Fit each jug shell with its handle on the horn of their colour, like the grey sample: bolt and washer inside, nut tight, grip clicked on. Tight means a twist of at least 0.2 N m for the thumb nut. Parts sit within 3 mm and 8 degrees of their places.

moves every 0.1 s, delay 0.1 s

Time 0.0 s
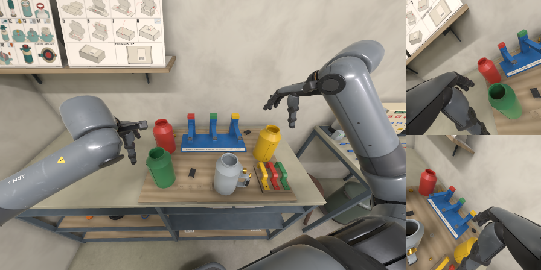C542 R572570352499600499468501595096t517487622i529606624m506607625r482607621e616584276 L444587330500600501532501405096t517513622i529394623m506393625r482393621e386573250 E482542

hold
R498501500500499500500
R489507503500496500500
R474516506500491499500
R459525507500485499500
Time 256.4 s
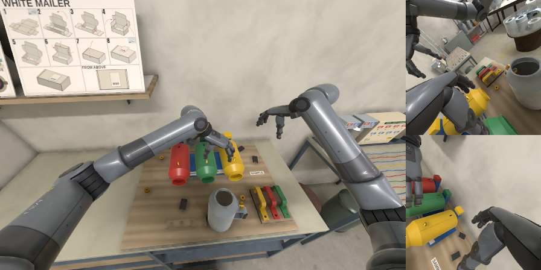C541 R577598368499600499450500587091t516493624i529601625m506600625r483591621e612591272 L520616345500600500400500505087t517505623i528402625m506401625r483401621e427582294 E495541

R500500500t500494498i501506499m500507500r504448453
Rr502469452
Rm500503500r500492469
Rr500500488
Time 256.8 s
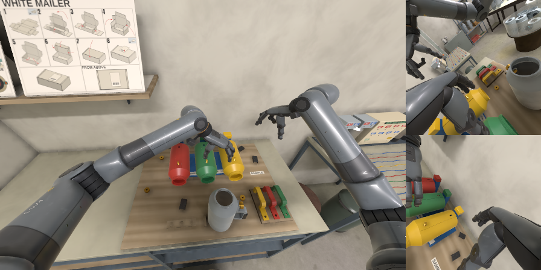C541 R577598368499600499450500587096t516488622i529606623m506607625r487540570e612591272 L520616345500600500400500505087t517505623i528402625m506401625r483401621e427582294 E495541

hold
hold
hold
R500501497500498500500t501505501i500496501m500499500 L494497499500498500500
R499503493500495500500t500513502i499489502m500493500 L487493499500496500500
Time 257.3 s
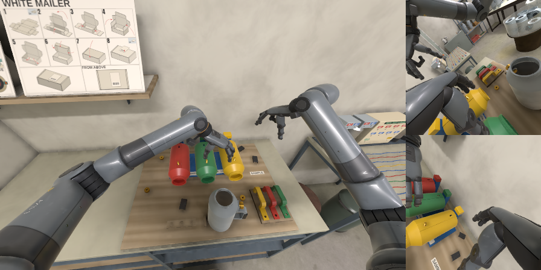C541 R577598368499600499450500586096t516487622i529606623m506607625r487540567e612591272 L519616345500600500400500505087t517505623i528402625m506401625r483401621e426582293 E495541

R498508486500491500500t500518502i498484501m500488500 L475488499500492500500
R497513481500487500500t500515501i499487501m500488500 L463485499500489500500
R497519477500483500500t500511500i499489500m500488500 L454484498500486500500
R497524474500481500500t500512500i499489500m500488500 L449484498500484500500
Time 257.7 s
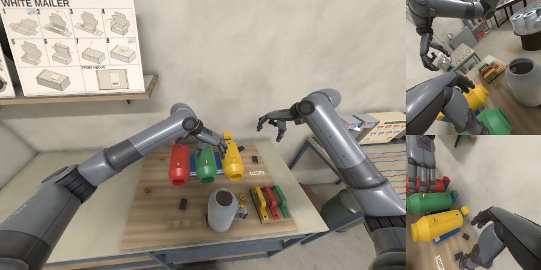C541 R576602362499600499437500577070t517506624i527590625m506595625r487540567e613594266 L507611345500600501400500491087t517505623i528402625m506401625r483401621e413582287 E495541

R497528474500481500500t500515500i499490500m500488500 L447486498500484500500
R497530474500482500500t500514500i499489500m500488500 L447487498500484500500
R497530474499482500500i499489500m500488500 L447488498499483501500
R497531474499481500500t500502500i499494500m500488500 L447489498499483501500
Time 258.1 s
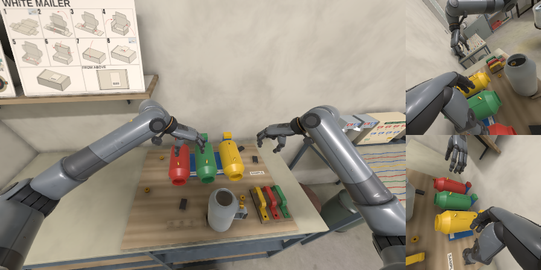C541 R575614350499600500418499557041t517521624i526577625m506580625r487540567e614598257 L484604344501600501406501467087t517505623i528402625m506401625r483401621e397580275 E495541

R497533474500481500500t500502500i500495500m500495500 L447489498500484500500
R498534474500481500500t500499500 L446490498500484500500
R498535474499481500500t501508498i500494499m500497499r500500499 L446491498500483500500
R498536475499481499500t500501500i500499500m500497500r500500499 L446491498499483501500
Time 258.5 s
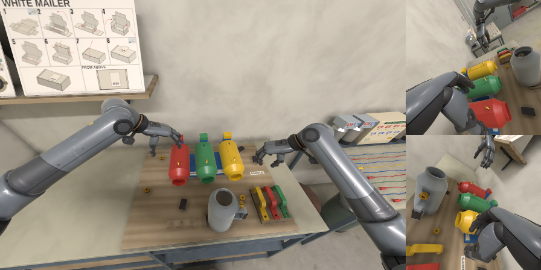C541 R574629339499600500405499532032t517523624i526570625m506572625r487540567e614601250 L461600343501600501417501445087t517505623i528402625m506401625r483401621e385575260 E495541

R497538475500481500500m500498500r500499500 L447492498499483501500
R497539475500482500500i500502500r500500501 L446493499500483500500
R498538477500484500500t500499500 L446494498500483500500e486480467
R498534480500486500500 L446494498500483500500e489478470
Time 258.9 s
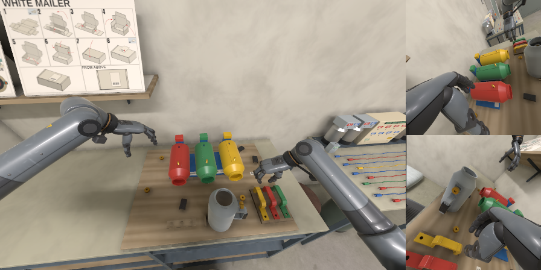C541 R572645328499600500400499505029t517524624i526569625m506570625r487540567e613603244 L437596342501600501434501425087t517505623i528402625m506401625r483401621e378568245 E495541

R499526486500490500500 L446496498500483501500
R500517492500494499500 L446497498500484501500
R500508497499497500500 L451500499500485500500
R499502499499499500500 L457502499500486500500
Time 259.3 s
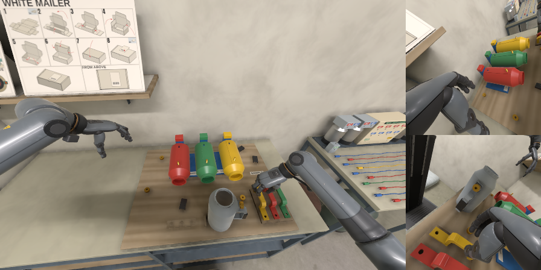C541 R572655323499600500400499491029t517524624i526570625m506570625r487540567e613604243 L414594341501600501454502411087t517505623i528402625m506401625r483401621e375561234 E495541

L469503499500490501500
L481503499500494501500
L491501500
hold
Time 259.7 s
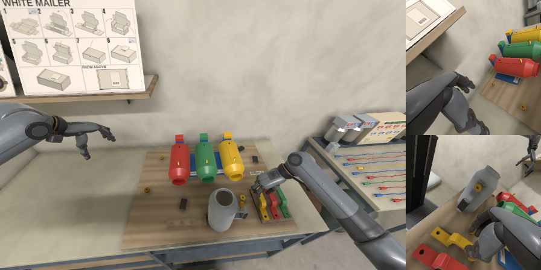C541 R572655323499600499400499491029t517524624i526570625m506570625r487540567e613604243 L402596341500600501467502406087t517505623i528402625m506401625r483401621e375559230 E495541

hold
hold
R500502500
R500505500
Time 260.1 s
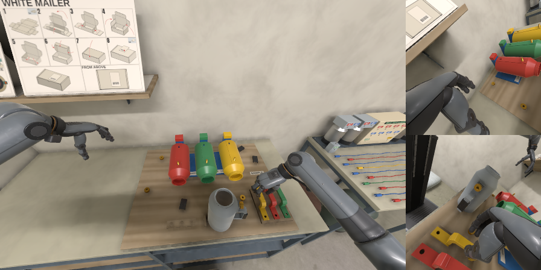C541 R572655323499600499400499491029t517524624i526570625m506570625r487540567e613604243 L402596341500600501466501406087t517505623i528402625m506401625r483401621e375559230 E495541

R501510500501500500500
R501514500
R501515499
R500513499
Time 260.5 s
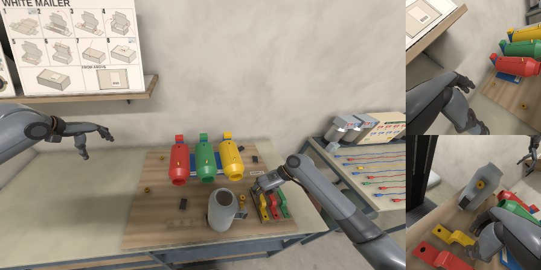C541 R572660323499600500400499491029t517524624i526570625m506570625r487540567e612605243 L402596341500600501466501406087t517505623i528402625m506401625r483401621e375559230 E495541

R500509500
R500505500
R500502500
hold
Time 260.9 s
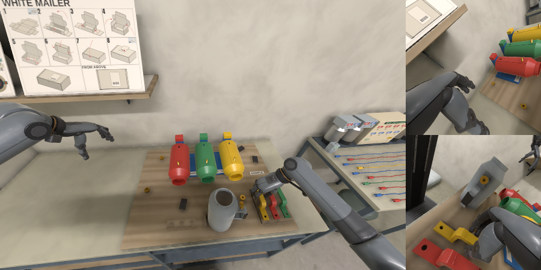C541 R572663323499600500400499491029t517524624i526570625m506570625r487540567e611605243 L402596341500600501466501406087t517505623i528402625m506401625r483401621e375559230 E495541

Rt500503500i500497500m500497500
Rt500505500i500495500m500495500
Rt500505500m500495500
Rt500504500i500495500m500495500
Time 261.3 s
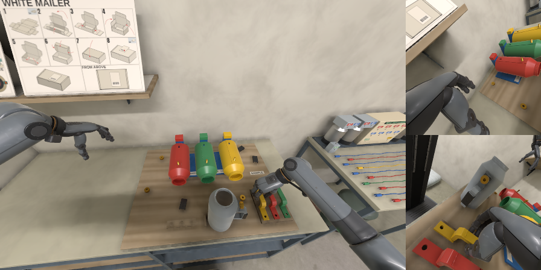C541 R572663323499600500400499491021t517528624i525566625m506566625r487540567e611605243 L402596341500600501466501406087t517505623i528402625m506401625r483401621e375559230 E495541

Rt500501500i500495500m500495500
Ri500499500m500499500r500500499
Rt501509498i500497499m500497498r500500498
Rt502517495i500495498m500494497r500500497
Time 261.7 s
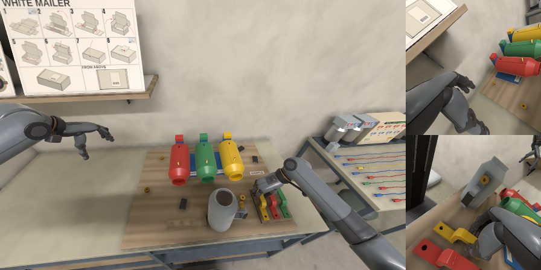C541 R572663323499600500400499491019t517528624i525564625m506564625r487540566e611605243 L402596341500600501466501406087t517505623i528402625m506401625r483401621e375559230 E495541

Rt502521493i499491497m500491496r500500497
Rt502519494r500500497
Ri499490497m500490496r500500497
Rr500500497
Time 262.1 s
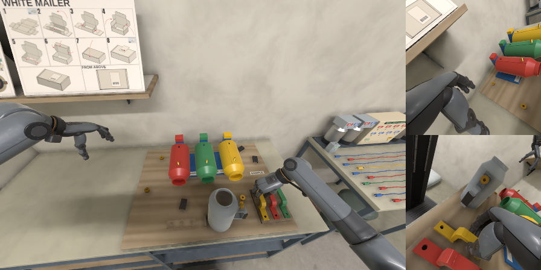C541 R572663323499600500400499491017t517530623i525564625m506564625r487540563e611605243 L402596341500600501466501406087t517505623i528402625m506401625r483401621e375559230 E495541

Rr500500497
hold
R500496500t502519494r500501497
R500491500
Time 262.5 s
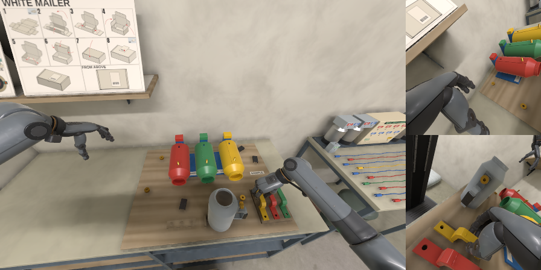C541 R572663323499600500400499491017t517530623i525564625m506563625r487541559e611605243 L402596341500600501466501406087t517505623i528402625m506401625r483401621e375559230 E495541

R499482501
R498474504r500501498
R495465509
R492459513
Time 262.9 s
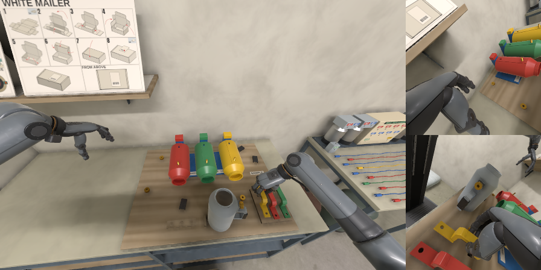C541 R571652325499600500400499491017t517530623i525564625m506563624r487542557e613603245 L402596341500600502466501406087t517505623i528402625m506401625r483401621e375559230 E495541

R489454517
R488453520
R487453523
R485456526500499501500e494493535
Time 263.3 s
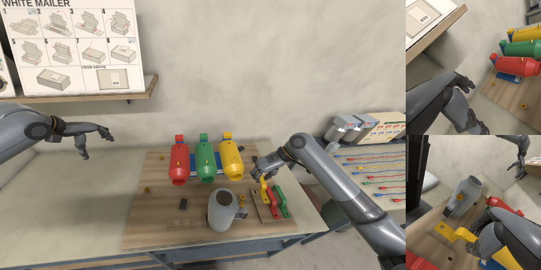C541 R566632333499600500400499491017t517530623i525564625m506563624r486542556e613599256 L402596341500600502466501406087t517505623i528402625m506401625r483401621e375559230 E495541

R483463530e489493540
R480471535
R476480541
R474487545
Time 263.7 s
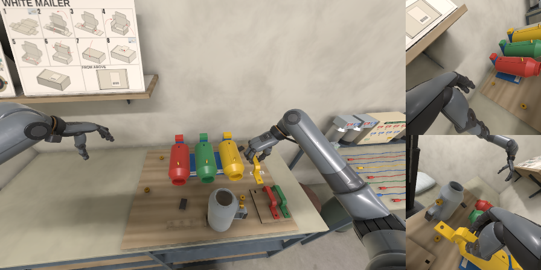C541 R557619348499600499401499489017t517530623i525564625m506563624r486542556e607596274 L402596341500600502466501406087t517505623i528402625m506401625r483401621e375559230 E495541

R473491547501499500500
R473494546
R475497543
R478500539
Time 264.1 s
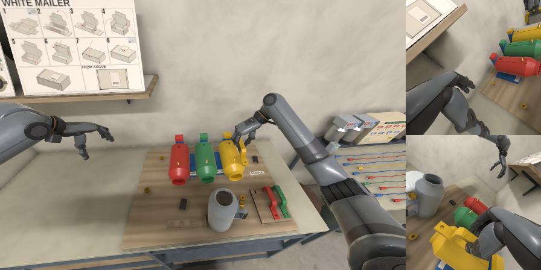C541 R546616367499600499401499488017t517530623i525564625m506563624r486542556e594589292 L402596341500600501466501406087t517505623i528402625m506401625r483401621e375559230 E495541

R484506529 L500500499
R490510518
R496511508
R499508502
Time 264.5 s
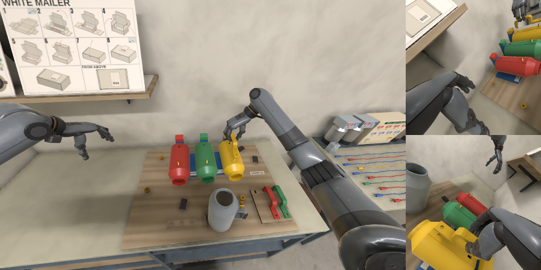C541 R540619376499600500401499488017t517530623i525564625m506563624r486542556e586586299 L402596341500600501466501406087t517505623i528402625m506401625r483401621e375559230 E495541

R501505500
hold
hold
hold
R500501499
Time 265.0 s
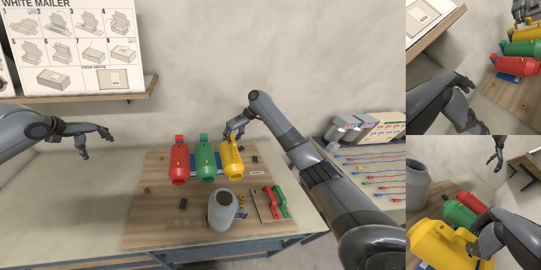C541 R540621376499600500401499488017t517530623i525564625m506563624r486542556e586587299 L402596341500600501466501406087t517505623i528402625m506401625r483401621e375559230 E495541

R500503499
R500505499500501501500
R500508499
R500512499
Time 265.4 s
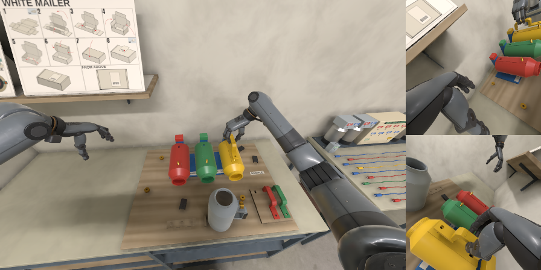C541 R540623376498600500401498489017t517530623i525564625m506563624r486542556e586588298 L402596341500600501466501406087t517505623i528402625m506401625r483401621e375559230 E495541

R500514500
R500511500
R500506500
R500503500
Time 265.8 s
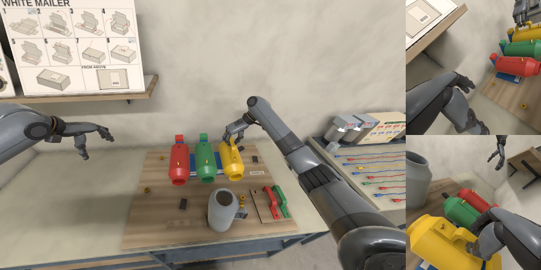C541 R540628376498600500401498489017t517530623i525564625m506563625r486542556e586589297 L402596341500600501466501406087t517505623i528402625m506401625r483401621e375559230 E495541

hold
hold
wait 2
R500500500500499500500
hold
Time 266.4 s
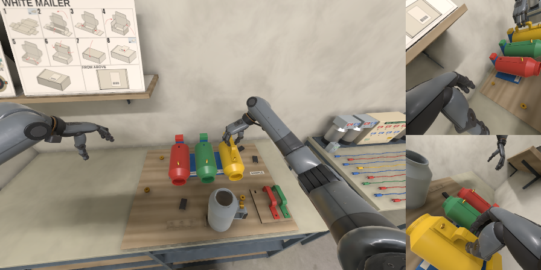C541 R540628376498600500401498489017t517530623i525564625m506563624r486542556e586589297 L402596341500600501466501406087t517505623i528402625m506401625r483401621e375559230 E495541

Rt501514496i499492498m500493497
Rt500505499i500497499m500498499
Rt500499500i500501500m500501500
Rt500499500m500501500
Rt500498500i500502500m500502500
Rt500498500i500502500m500502500
Rt500495500i501506500m500506500r500499502
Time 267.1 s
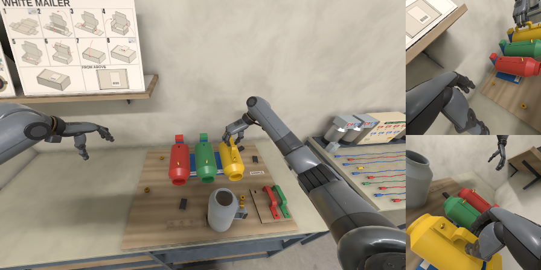C541 R540628376498600500401498488022t517527624i525566625m506566625r486542556e585589297 L402596341500600501466501406087t517505623i528402625m506401625r483401621e375559230 E495541

Rt500494500r500499505
Rt500496500m500504500r500498506
Rt500498500r500499506
Rr500499505
